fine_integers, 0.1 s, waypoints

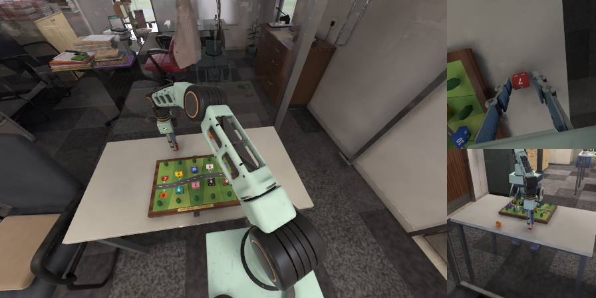R 601 333 765, -1 0 -100, 100 6 -1, 46. Base. Camera -4 126 1412, 63 -8 -77, -12 -99 0
60105,33257,76495,-21531,-22791,23,4599,0,0,0

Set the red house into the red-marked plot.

60073,33244,76173,-21536,-22794,-7,4597,-9,-19,0
